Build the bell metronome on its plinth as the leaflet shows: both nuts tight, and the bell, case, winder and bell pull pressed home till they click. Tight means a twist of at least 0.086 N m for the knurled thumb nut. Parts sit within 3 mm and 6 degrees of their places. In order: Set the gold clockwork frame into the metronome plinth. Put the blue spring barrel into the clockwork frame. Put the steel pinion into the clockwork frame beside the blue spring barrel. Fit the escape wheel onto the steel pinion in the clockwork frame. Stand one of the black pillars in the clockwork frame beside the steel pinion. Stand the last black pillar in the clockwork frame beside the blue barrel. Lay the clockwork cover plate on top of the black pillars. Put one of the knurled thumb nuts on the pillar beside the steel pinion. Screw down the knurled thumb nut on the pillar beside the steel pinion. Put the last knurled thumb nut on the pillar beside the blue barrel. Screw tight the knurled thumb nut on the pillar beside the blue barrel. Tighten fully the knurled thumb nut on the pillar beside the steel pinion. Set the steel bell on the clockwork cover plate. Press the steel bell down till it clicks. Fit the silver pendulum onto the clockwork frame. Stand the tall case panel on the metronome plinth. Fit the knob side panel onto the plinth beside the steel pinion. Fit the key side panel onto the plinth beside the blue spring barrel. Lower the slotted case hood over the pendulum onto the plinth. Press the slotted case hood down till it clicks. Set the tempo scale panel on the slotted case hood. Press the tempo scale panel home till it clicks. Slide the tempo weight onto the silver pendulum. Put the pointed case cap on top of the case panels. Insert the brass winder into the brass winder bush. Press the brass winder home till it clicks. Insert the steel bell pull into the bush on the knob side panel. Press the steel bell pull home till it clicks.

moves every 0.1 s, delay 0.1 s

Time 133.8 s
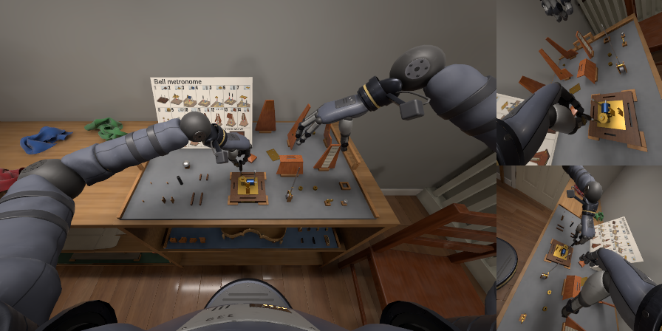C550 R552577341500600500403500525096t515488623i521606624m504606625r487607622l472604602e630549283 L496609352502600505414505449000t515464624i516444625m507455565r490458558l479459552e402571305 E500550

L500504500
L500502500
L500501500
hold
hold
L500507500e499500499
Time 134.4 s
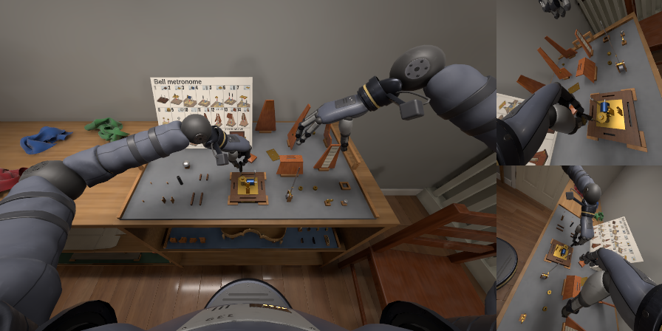C550 R552577341500600500403500525096t515488623i521606624m504606625r487607622l472604602e629549283 L496611352502600505414505449000t515464624i516444625m507455565r490458558l479459552e402571305 E500550

L500514500t500496499i500503499m500501501r500500501l500500501
L500518499m500501502r500500502l500500502
L500519499
L499518501
L499518501
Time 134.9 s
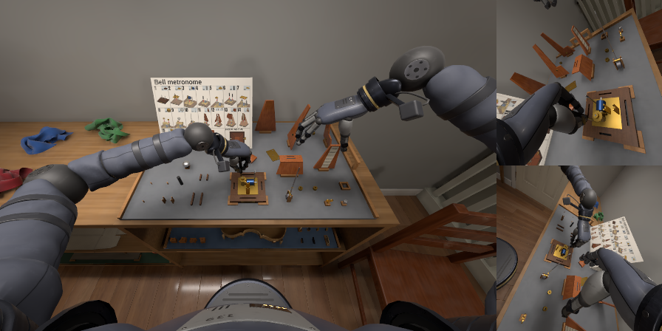C550 R552577341500600500403500525096t515488623i521606624m504606625r487607622l472604602e629549284 L496617352503600505414505449000t516463624i516444625m507456567r490458560l478459554e402574304 E500550

L500516501
L500513501501500500500i501503499
L499507501t499495498i501504499
Lr500500499
L500501501t499496499
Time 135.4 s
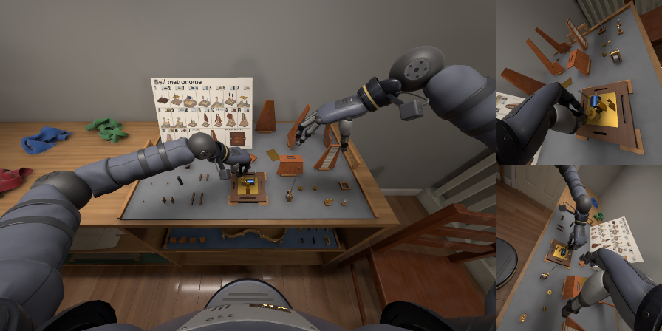C550 R552577341500600500403500525096t515488623i521606624m504606625r487607622l472604602e630549283 L496624352503600506414505449000t516464624i517445625m507456567r490458560l478459554e402577302 E500550

Li500503499
hold
hold
Lt500497499i500501500
Lt500499500
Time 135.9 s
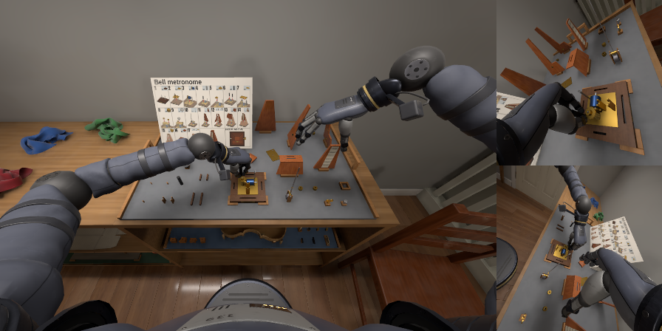C550 R552577341500600500403500525096t515488623i521606624m504606625r487607622l472604602e629549283 L496625352502600506414505449000t515464624i516445625m507456567r490458559l478459554e402577302 E500550

Lt500501500i500499500
Lt500503500i500498500
Lt500504500i500496500
hold
L500500500i500496500
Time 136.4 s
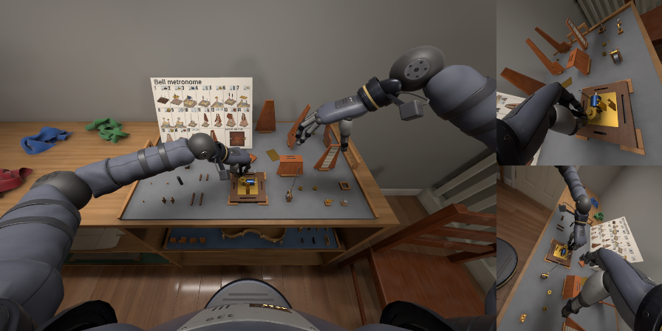C550 R552577341500600500403500525096t515488623i521606624m504606625r487607622l472604602e629549283 L496625352502600506414505449004t515468624i517442625m507456567r490458559l478459554e402577302 E500550

Li499497500m500500502r500500502l500500502
Li499497500r500500503
Lr500499503
L500497500m500500502r500500502l500500502
L499487500r500500502
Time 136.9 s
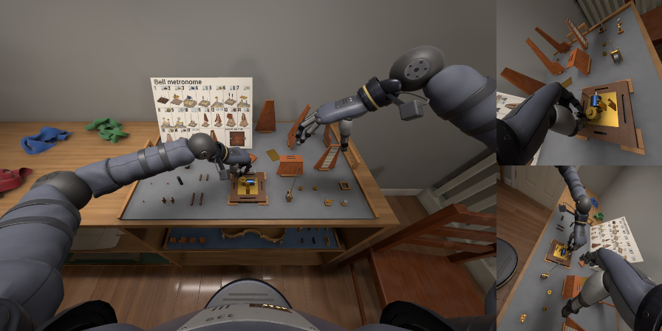C550 R552577341500600500403500525096t515488623i521606624m504606625r487607622l472604602e629549283 L496625352502600506414505449007t515469624i516438625m507456569r490458562l478459556e402577302 E500550

L493478500500497500500t499503500i499496500m499500502
L478475499499489500500m499500502r500500502
L463477499498481500500m500500502r500501501l500501501
L452481499499476500500t500501500m500500502r500501501e469486479
L447485499499474501500m500500502r500501501l501501501
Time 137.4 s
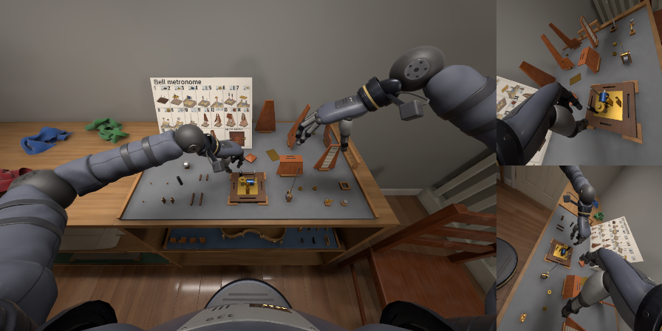C550 R552577341500600500403500525096t515488623i521606624m504606625r487607622l472604602e629549283 L487615352502600505423504437011t515472624i515435625m506456572r490458565l478459558e395573299 E500550

L446491498498473501500
L447497499498473500500r500501501
L447503499498474500500l500501501
L447508499498474500500
L447513499498474500500
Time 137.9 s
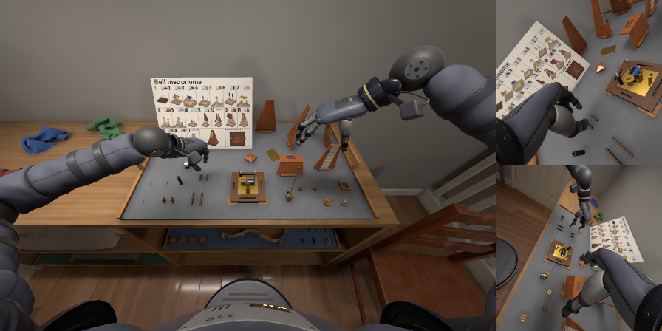C550 R552577341500600500403500525096t515488623i521606624m504606625r487607622l472604602e629549283 L459611351500600503462502408012t515472624i515434625m506456574r490460566l479461559e381568285 E500550

L451518499498475500500
L462523499499481500500e490498482
L475522499499488500500
L489513500500494500500
hold
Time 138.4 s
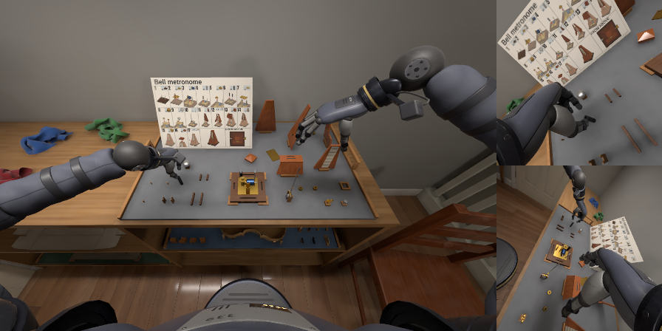C550 R552577341500600500403500525096t515488623i521606624m504606625r487607622l472604602e630549283 L437621350500600500499500400012t515472624i515434625m506456574r490460566l478461560e374567273 E500550

L501500500
hold
L500502500
L500508500500500501500
L500514500
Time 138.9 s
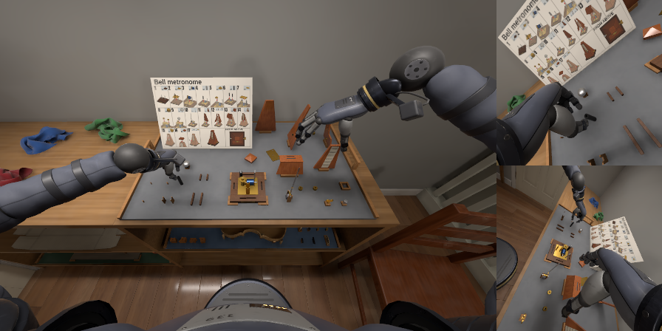C550 R552577341500600500403500525096t515488623i521606624m504606625r487607622l472604602e629549283 L436622350500600500501500400012t515472624i515434625m506456574r490460566l478461560e374568273 E500550

L500516499
L500513499
L500507500
hold
hold
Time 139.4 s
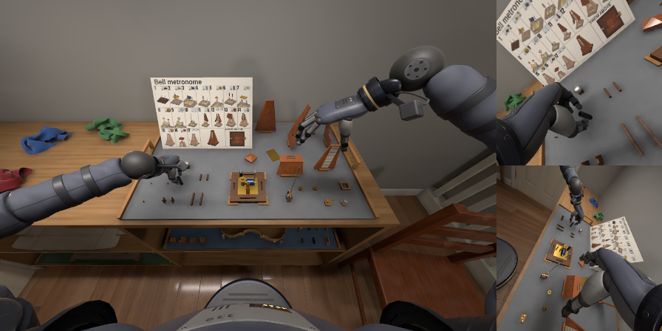C550 R552577341500600500403500525096t515488623i521606624m504606625r487607622l472604602e630549283 L436628350499600500501500400012t515472624i515434625m506456574r490460566l478461560e375570273 E500550

Lt500495500i500504500
hold
Lt500495500i500505500
Lt500495500i501505500
Lt500496500i501505500
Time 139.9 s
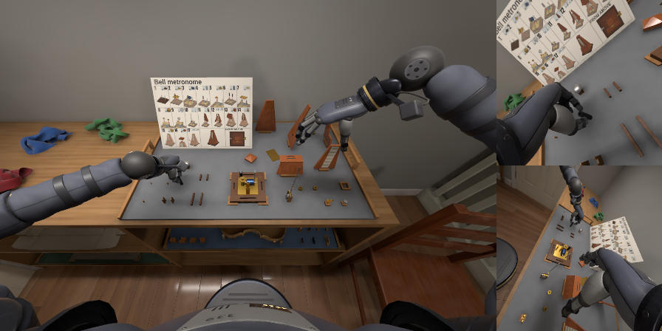C550 R552577341500600500403500525096t515488623i521606624m504606625r487607622l472604602e630549283 L436628350499600500501500400005t515467624i515438625m506456574r490460566l478461560e375570273 E500550

Lt500496500i501505500
Lt500499500i500501500
Lt501495498i501505498m500500499r500500499l501499499
Lt501490496i501509496m500500497r500500497l501500497
Lt501488496i501511496
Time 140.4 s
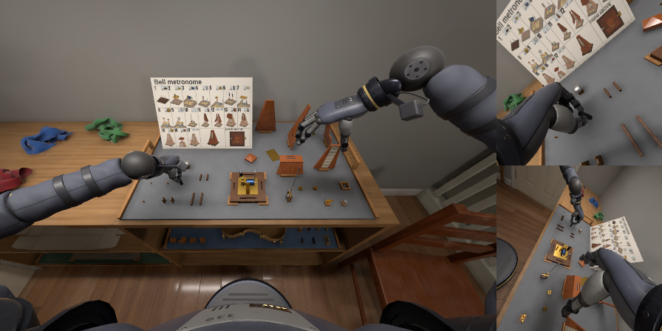C550 R552577341500600500403500525096t515488623i521606624m504606625r487607622l472604602e629549283 L436628350499600500501500400001t515465624i516441625m506456574r490460566l479461559e375570273 E500550

L500499500m500500497r500500497l501500497
L500495500t501490497i502509497m500500497r500500497l501499497
L500490500t501494498i501506498m500500497r500500497
L500485500t500496499i500504499m500500497r500500497l500500498
L500484500i500504499m500500497r500499498l500499498
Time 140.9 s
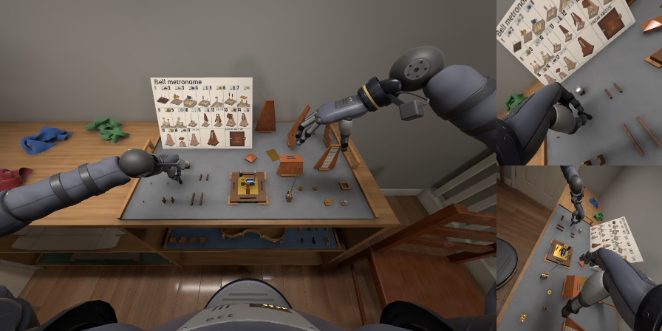C550 R552577341500600500403500525096t515488623i521606624m504606625r487607622l472604602e630549283 L436625350499600500501500400000t515464624i516442625m506456568r490460560l479460554e374569273 E500550

L500490500
L500497499r499498499l500499500
hold
hold
L508493500500504500500
L518485501500509500500
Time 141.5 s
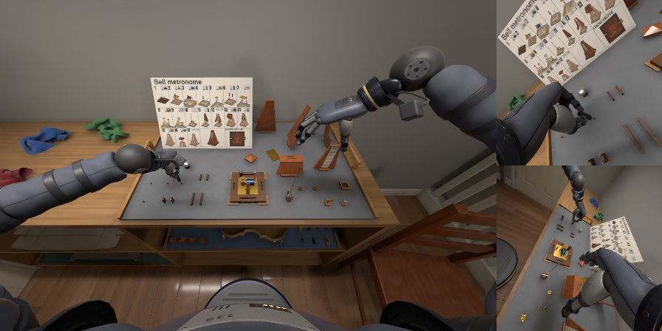C550 R552577341500600500403500525096t515488623i521606624m504606625r487607622l472604602e630549283 L436622350499600500500500400001t515464624i516441625m506456566r490458559l479459554e374568274 E500550

L528477501500514500500
L535472501500517500500
L539471501500518499500t501495499e511494522
L541474501500519499500e513494524
L543481501501519500500
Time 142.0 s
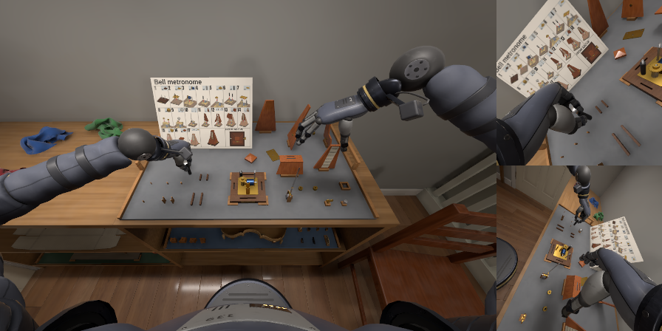C550 R552577341500600500403500525096t515488623i521606624m504606625r487607622l472604602e629549283 L451610351500600500476500403001t515464624i516441625m506456566r490458559l479459554e378566281 E500550

L545487501501519500500
L547493501500519499500
L549497501500519499500
L549500501500519499500
L548500501501519499500e529502525
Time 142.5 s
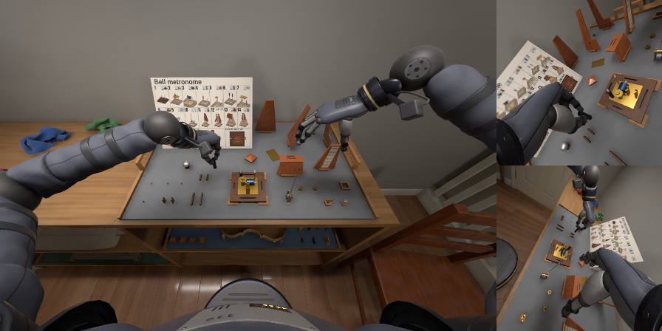C550 R552577341500600500403500525096t515488623i521606624m504606625r487607622l472604602e629549283 L476604351501600501443501418001t515464624i516441625m506456566r490458559l479459554e390567296 E500550

L549500501501519499500
L550500501500518499500t500494498i501506498m500500499l500500499
L547501501500518499500t500492497i501508497m500500498r500499499
L540502501501516499500t500494498i501506498r500499498l500499498
L525507501501509499500t501493498i501507498m500500498
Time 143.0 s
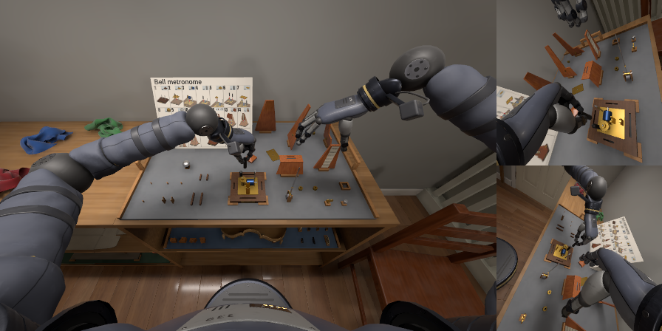C550 R552577341500600500403500525096t515488623i521606624m504606625r487607622l472604602e629549283 L502604352502600501419502442000t515464624i516442625m506456566r490458559l478459553e407569309 E500550

L510511500t501491497i501508497r500500498
L501509499500500500500t501493498i501507498m500499498l500500499
L499503499t501495499i501504499m500499500
Lm500500501r500500501l501501501
Lm500501502
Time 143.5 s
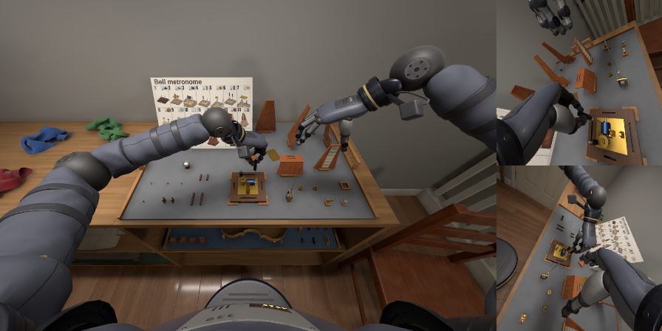C550 R552577341500600500403500525096t515488623i521606624m504606625r487607622l472604602e630549283 L509608352502600501414503449001t515464624i516442625m507455563r490458556l478458551e413571311 E500550

L500500500r500500502
L500502500
L500504500
L500505500
L500505500
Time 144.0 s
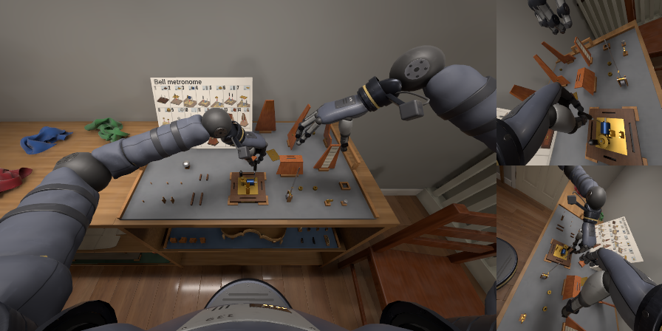C550 R552577341500600500403500525096t515488623i521606624m504606625r487607622l472604602e629549283 L509609352502600501414503449000t515464624i516441625m507456565r490458558l479459552e413572311 E500550

hold
L500501500
hold
hold
L500507500t500497499m500500501l500500501
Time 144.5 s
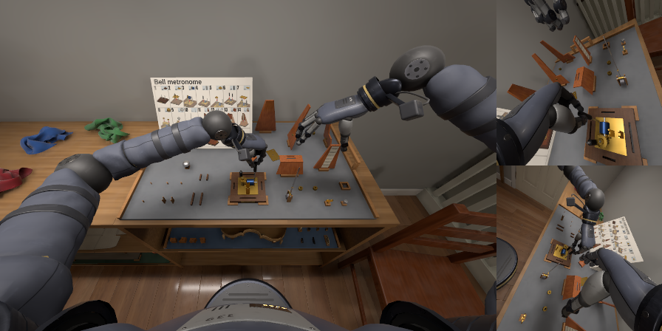C550 R552577341500600500403500525096t515488623i521606624m504606625r487607622l472604602e629549283 L509610352502600501414503449000t515464624i516441625m507456565r490458558l479459552e413572310 E500550

L500514500i500504499m500500502r500501501
L500518499l500500502
L500518499m500500502r500501501
L500517500r500500501
L499517500e500504498
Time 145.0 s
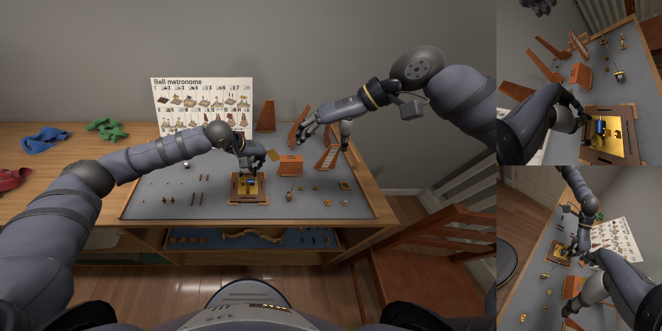C550 R552577341500600500403500525096t515488623i521606624m504606625r487607622l472604602e629549283 L509619352502600501414502449001t515464624i516441625m507456568r490459560l478459554e413577309 E500550

L500515500
L500512500
L500507500
hold
hold
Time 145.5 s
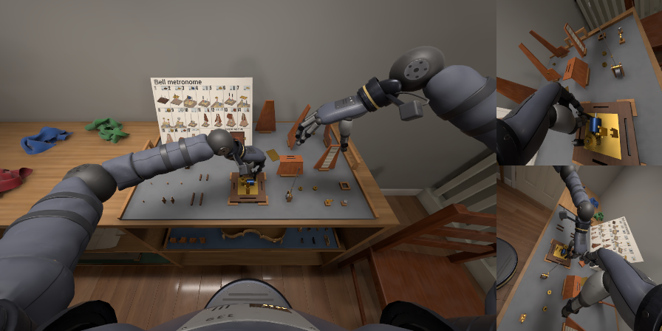C550 R552577341500600500403500525096t515488623i521606624m504606625r487607622l472604602e629549283 L509624352502600501414503449001t515465624i516441625m507456568r490459560l478459555e413578308 E500550

hold
Ri499500500m500493500r500499500
Ri497500500m500467494r500480501l501492504
Ri495500500m501444473r501448487l503463506
Ri495500500m502448456r502437457l507439486
Rm502470460r502456447l507444457
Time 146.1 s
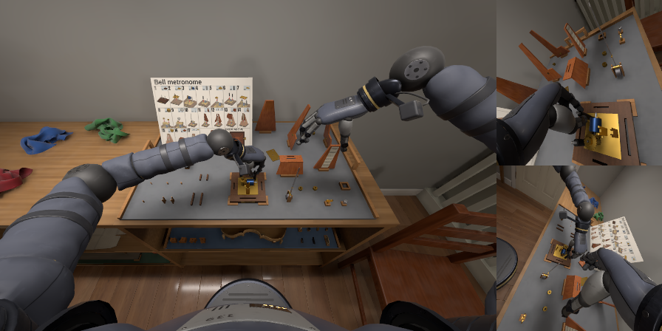C550 R552577341500600500403500525086t515488623i518606624m504573619r488584622l473593607e629549283 L509624352502600501414503449001t515465624i516441625m507456568r490459560l478459555e413578308 E500550

Rm501491477r502484459l505472452
Rm501497492r501498486l501496471
Rm500500494r500500498l500501493
Rr500500498l500500498
Rr500501496l500500498 Lt500497499i500502499
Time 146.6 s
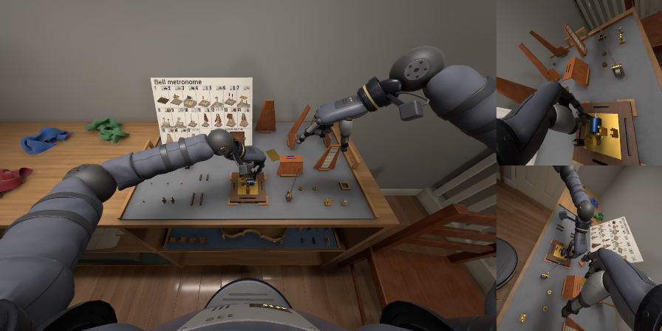C550 R552577341500600500403500525072t515488623i515605624m506543577r490539570l479539562e629549283 L509624352502600501414503449001t515465624i516441625m507456568r490459560l478459555e413578308 E500550

Rl500500498 Lt500499500i500501500
Lt500501500i500499500
Lt500503500i500498500
Lt500504500i500496500
Lt500503500
Li499498500m500500502r500500502l500500501
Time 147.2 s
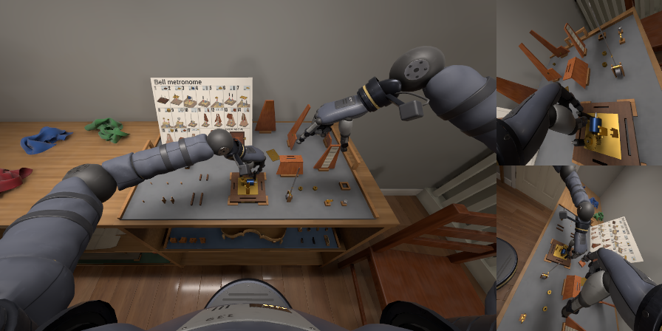C550 R552577341500600500403500525072t515488623i515605624m506544574r490540566l479539560e629549283 L509624352502600501414503449005t515467624i516439625m507456568r490459560l478459555e413578308 E500550

Lm500501503r500501503l501501503
R499501501500502500500t500505502i500489502 L499496499m500501504r500502503l501502503
R498505504500507500500t500512501i500483498 L498485500m500501503r500501503l501501503
R496510509500514500500t500511501i500484497 L491473500503502502500l500500502
R494516514500521500500t500511500i500488489 L474466501510506506500m500500502r500500502l500500502
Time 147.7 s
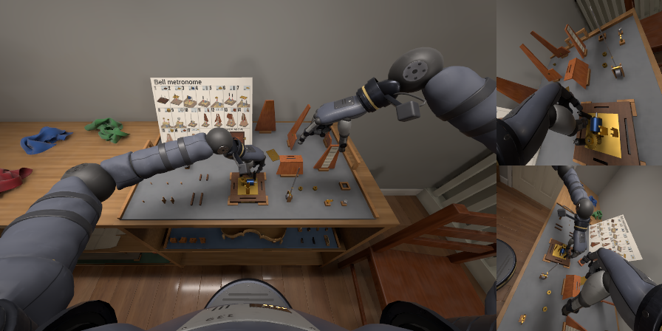C550 R552578342500600500405500532057t515496625i515591624m506544574r490540566l479539560e629549283 L508620352502600502414503449007t515469624i515437625m507457572r490460564l479461558e411575309 E500550

R492520517500525500500t500509495i501490485 L458467501515508508500
R491520518501527500500t500512488i500496492 L448476501517509509500r500500501
R491521518501528500500t500512483i500497493 L443487501517510509500m499499501
R491521518501528500500t501511494i500495498l500500499 L440495502517510509500
R492521519500528500500t499497502i500499498 L442500502516509507500e457488461
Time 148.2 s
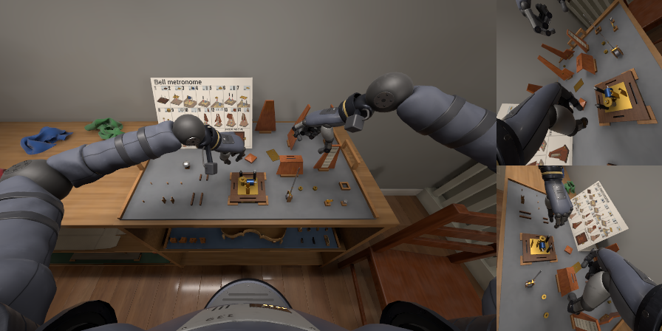C550 R548589352500600500430500572033t516514611i515580610m506544574r490540566l479539560e627551287 L483607354490595531407501464007t515469624i515437625m506457574r490460566l479461560e390567297 E500550

R492521519500528500500t500500498i500500499 L453501501514507505500
R492521519501528500500t500505496i501495498m500500499r500500499 L468501501510505504500
R492522519501528499500t501518493i502486496m500500497r500500497l501501498 L485501500
R493522520500529499500t500500496i500501499m500500501r500500501l500500501
R493522520500529500500i499506501m500500501r500500501l500500501
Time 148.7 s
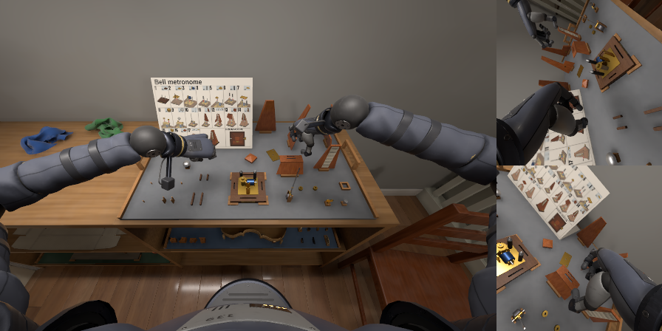C550 R544599361499600500470500595023t516520609i517572607m506544573r490540565l479539559e621555295 L465607355487586548404500473007t515469624i515437625m506457574r490460566l479461560e380564286 E500550

R492521519501528500500e473511523
R491521518501528500500t500496500e471509523
R491521518500528499500
R492521518500528499500
R492521518501528500500
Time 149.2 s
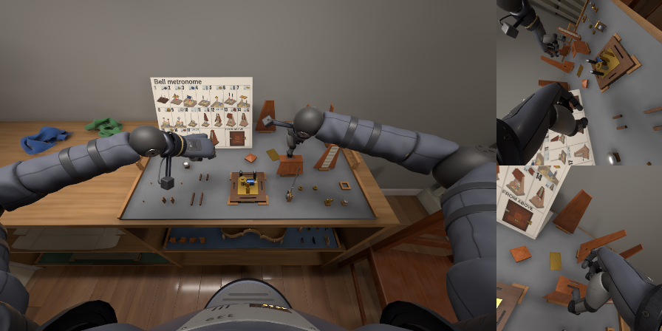C550 R539610371499600500522500598031t516515607i516578608m506544574r490540566l478539560e606561307 L465607355487587548404500473007t515469624i515437625m506456574r490460566l479461560e380563286 E500550

R492521518501528500500
R492521519500527500500
R492521519500527500500
R491521519500528499500e454509512
R491521518500528499500e451506510
